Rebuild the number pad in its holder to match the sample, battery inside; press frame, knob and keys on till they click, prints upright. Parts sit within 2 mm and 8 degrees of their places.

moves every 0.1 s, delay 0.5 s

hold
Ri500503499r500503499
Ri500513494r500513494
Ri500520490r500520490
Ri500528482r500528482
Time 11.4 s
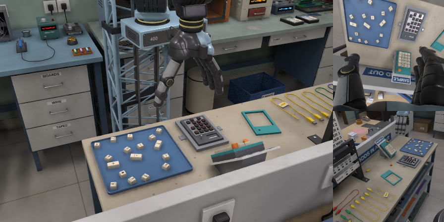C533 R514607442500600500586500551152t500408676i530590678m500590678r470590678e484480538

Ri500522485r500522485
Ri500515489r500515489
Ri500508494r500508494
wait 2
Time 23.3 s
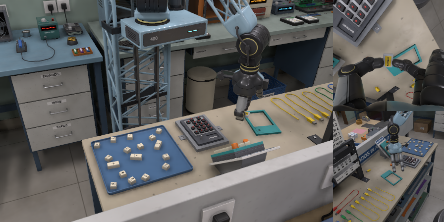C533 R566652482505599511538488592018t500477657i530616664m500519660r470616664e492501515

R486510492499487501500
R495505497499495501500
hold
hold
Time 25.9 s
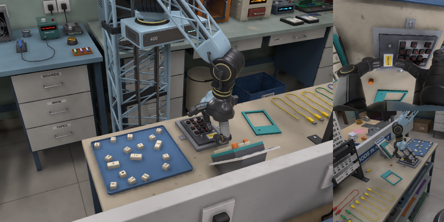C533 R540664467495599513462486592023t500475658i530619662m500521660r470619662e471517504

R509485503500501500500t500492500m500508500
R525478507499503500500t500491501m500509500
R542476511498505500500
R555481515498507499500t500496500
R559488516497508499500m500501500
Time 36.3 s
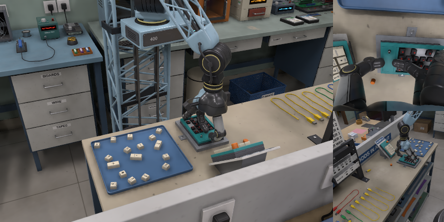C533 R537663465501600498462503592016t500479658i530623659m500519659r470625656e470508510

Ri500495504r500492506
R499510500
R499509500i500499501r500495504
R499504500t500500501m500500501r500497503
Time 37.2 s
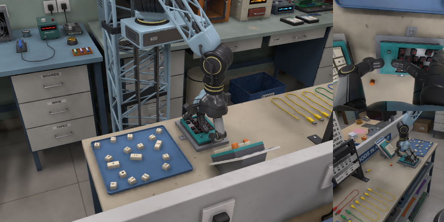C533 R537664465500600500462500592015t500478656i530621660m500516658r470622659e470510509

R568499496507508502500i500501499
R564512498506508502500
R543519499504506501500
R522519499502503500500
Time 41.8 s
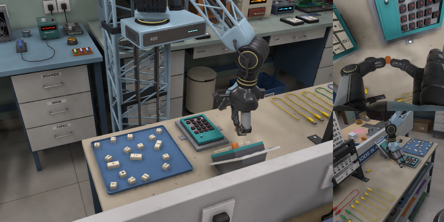C533 R559656469500600508496492600010t500481658i530612667m500514660r470610668e484509508

R486511484501514501500
R496507493500505501500
hold
R500499500499500500500
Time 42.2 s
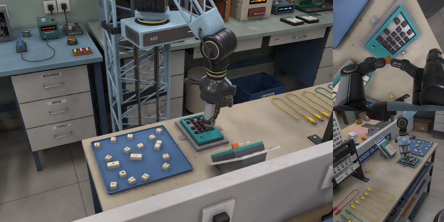C533 R538652469505600507547492588010t500481658i530611668m500514660r470610668e475498517

hold
hold
R500500500
hold
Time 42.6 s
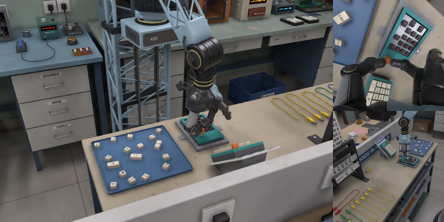C533 R530656463506600507568491572010t500481658i530611668m500514660r470610668e473501515

hold
hold
R500502501
R501504501
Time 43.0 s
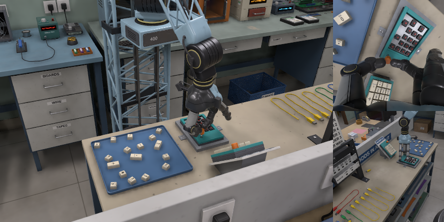C533 R530656463506600506568492572010t500481658i530611668m500514660r470610668e473500516

R501507501
R500508501
R500508501
R500507500
R500506500
R500506500
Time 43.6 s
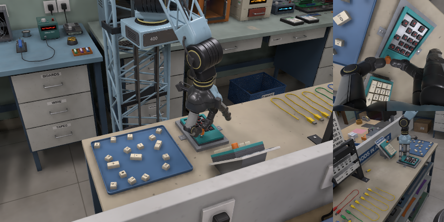C533 R530657463506600506568492572010t500481658i530611668m500514660r470610668e474501515

R500507500
R500508500
R500509500
R500509500
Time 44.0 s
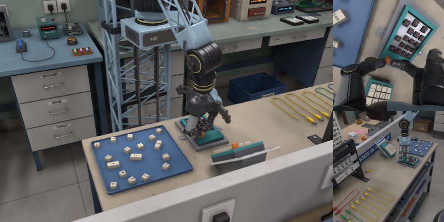C533 R530660463506600506568492573010t500481658i530611668m500514660r470610668e474503513

R500509501
hold
hold
R500505501t500501500i500503498m500497500
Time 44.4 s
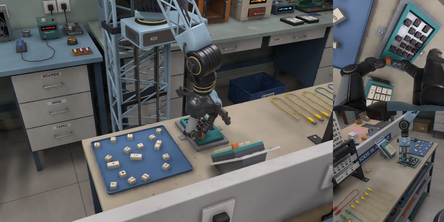C533 R530661463506600506568492573010t500482657i530611668m500515659r470610668e475503513

R500501501t500500501i500501500m500499500e496502499
Rt500499500m500501500
R500500500
R500499500t500498500i500498501m500502500
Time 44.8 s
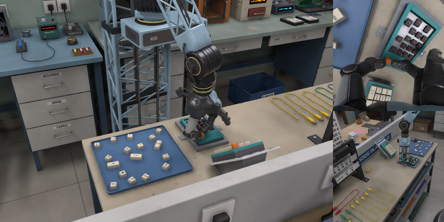C533 R530661463506600506568492573011t500482656i530611668m500516659r470610668e475503513

R500497500t500498500i500497502m500502500
R500493500t500498500m500502500
R498489500500501500500t500498501i500506496m500502501r500507495
R488487496500507500500i500512491m500502501r500510492
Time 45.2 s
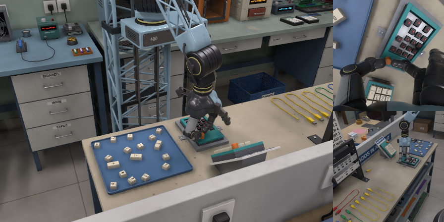C533 R530661463506600506568492572012t500481656i530612668m500516659r470610668e474504513

R473486492500514500500t500500501i500514488m500500501r500514489
R455488486500523500500i500508493
R441491482500530500500i500506495
R434495480501534500500
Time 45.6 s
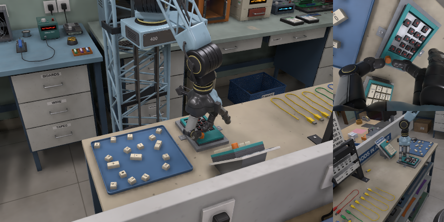C533 R530659463506600506568492572015t500479656i530609669m500518659r470610668e473503513

R433497480500535499500
R434499480500535500500
R434501480500534500500
R434504479500534500500
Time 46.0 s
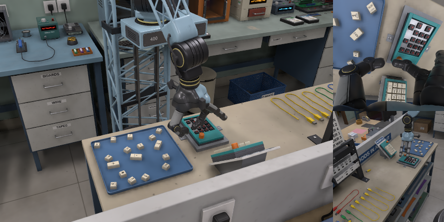C533 R513654458507600504587492549016t500479657i530623658m500518660r470624657e466498519

R434506480500534500500
R437509481500533501500
R443512482500530501500
R459515487499522501500
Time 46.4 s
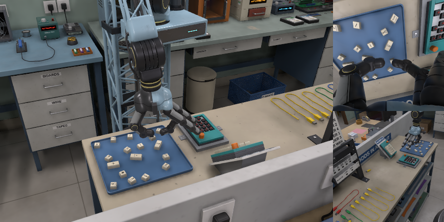C533 R489653451509600501599491507016t500479657i530625657m500518660r470625657e458497522

R476514493499512501500
R491508498499505501500
R498503499
R500501500500500500500
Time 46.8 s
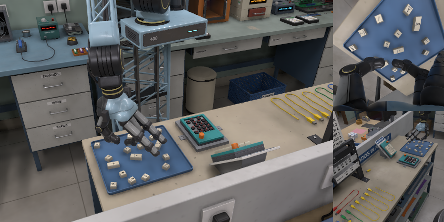C533 R463656443508600497591491460016t500479657i530625657m500518660r470625657e451499522

hold
hold
hold
R500499500
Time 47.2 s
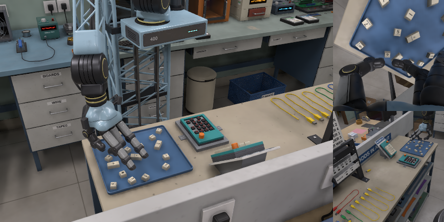C533 R453661440507600495583491445016t500479657i530625657m500518660r470625657e448504519

hold
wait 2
R501503501
R501506502
R501511503
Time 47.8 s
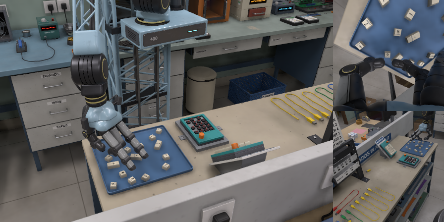C533 R453661440508600495583491445016t500479657i530625657m500518660r470625657e448504519

R501512504
R501511503
R501508501
R501506500
Rt500501500m500499500
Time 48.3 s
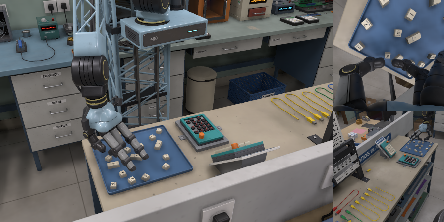C533 R454662440508600495583491445016t500479657i530625657m500518660r470625657e448504519

R500501500t500505500m500496500
R500501500
Rm500496500
Rt500504500m500496500
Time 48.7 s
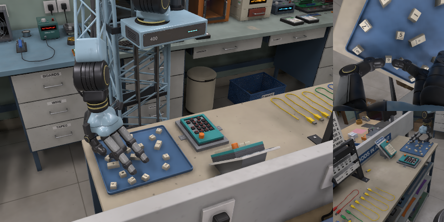C533 R454667441508600495583491445016t500479657i530625657m500518660r470625657e447506517

Rt500500499i500499501m500498499r500498502
Ri500497503r500495504
Rt500499499i500496503
R500497501i500496503
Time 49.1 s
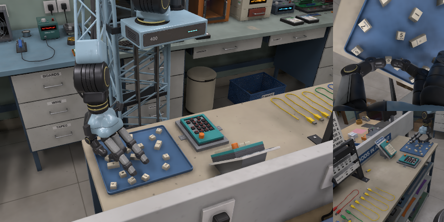C533 R454667441508600495583491445010t500482658i530625657m500516660r470625657e447507516

R501492501500501500500t500501500i500497502m500498499r500496503
R508484504500506500500i500495504r500496503
R518478508500514500500
R530477514500524501500
R539481520500532501500r500499501
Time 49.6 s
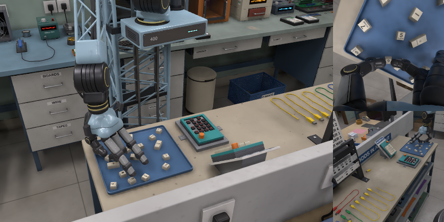C533 R454667441508600495583491445010t500482658i530620660m500515660r470620661e447507517

R543486521500534500500
R541490520501533500500
R538492518501532500500
R538494517501531500500
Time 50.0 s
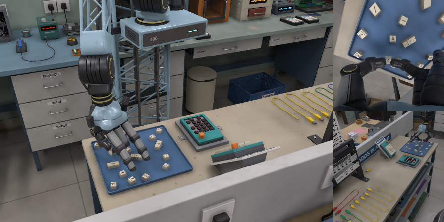C533 R460659444506600494571491430010t500482658i530616664m500515660r470616664e456499520

R537496518500529500500
R535497517500528500500
R535498516501528500500
R535498516501528500500
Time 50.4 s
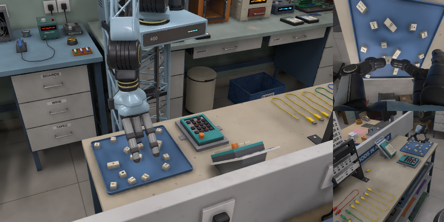C533 R477655452503600492531491405010t500482658i530616664m500515660r470616664e477491525

R535498516500528501500
R535499517500528501500
R536500517500528500500
R536502517501529500500
